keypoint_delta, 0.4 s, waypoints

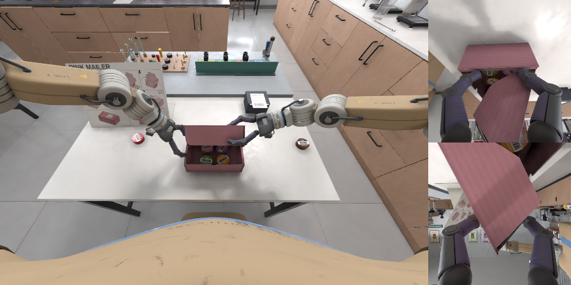R 61 416 322, -91 42 -1, -1 -5 -100, 55, tips 0 -35 146, 0 37 147. L -116 496 321, 44 90 0, 0 0 100, 70, tips 0 44 146, 0 -43 146. Base. Head 0 56. Camera 592, 0 83 56, 100 0 0

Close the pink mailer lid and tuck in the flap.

R500544447500468522500517561t500502500i500492499 L500507499499500503499500494t500502500i500499501 B500500500 E500500
